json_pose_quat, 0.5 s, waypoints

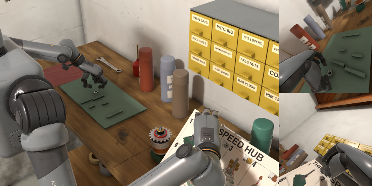R 472 -359 1131, 62 55 -56, 40 39 83, 12, tips 17 32 124, 25 61 124, 6 61 124, -14 61 121. L 492 312 935, 1 0 -100, -80 59 0, 15, tips 17 -24 108, 26 -68 109, 6 -44 74, -13 -40 67. Base. Camera -139 -918 1780, 48 68 -54, 80 -60 -5
{"right": {"position": [0.472, -0.359, 1.131], "rotation": [0.196, 0.351, 0.810, 0.427], "gripper": 0.012, "thumb": [0.017, 0.032, 0.124], "index": [0.025, 0.061, 0.124], "middle": [0.006, 0.061, 0.124], "ring": [-0.014, 0.061, 0.121]}, "left": {"position": [0.492, 0.312, 0.935], "rotation": [0.003, -0.450, 0.893, -0.001], "gripper": 0.015, "thumb": [0.017, -0.024, 0.108], "index": [0.026, -0.068, 0.109], "middle": [0.006, -0.044, 0.074], "ring": [-0.013, -0.040, 0.067]}, "base": [0.000, 0.000, 0.000]}

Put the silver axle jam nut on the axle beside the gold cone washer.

{"right": {"thumb": [0.017, 0.032, 0.123], "index": [0.025, 0.061, 0.125], "middle": [0.006, 0.061, 0.125]}, "left": {"position": [0.492, 0.313, 0.907], "rotation": [0.003, -0.448, 0.894, -0.001], "thumb": [0.017, -0.024, 0.107]}}
